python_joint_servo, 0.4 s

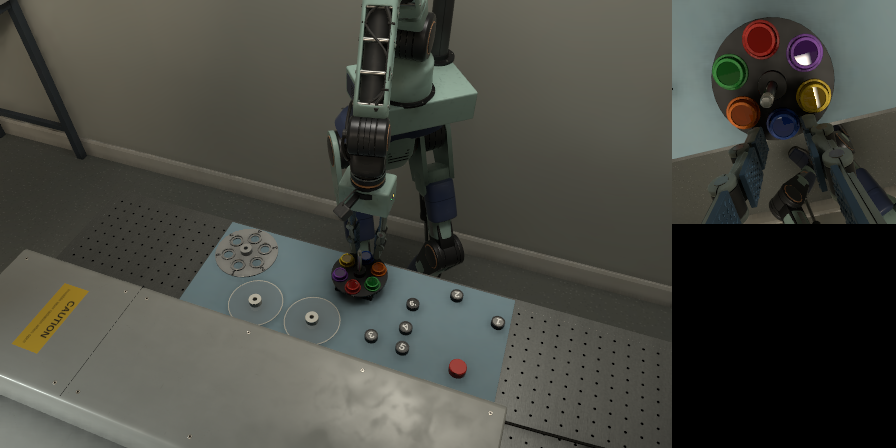R joints 37 28 7 113 -5 39 10, 413 -227 67, 1 0 -100, -60 -80 0, 35. Torso joints 383. Camera 1124 -484 941, -66 18 -73, 29 96 -2
arm.servo_j([0.638, 0.487, 0.120, 1.980, -0.084, 0.675, 0.175])
arm.gripper.move(0.035)
torso.move(0.383)

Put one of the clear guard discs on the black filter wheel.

arm.servo_j([0.685, 0.458, 0.137, 1.785, -0.072, 0.897, 0.049])
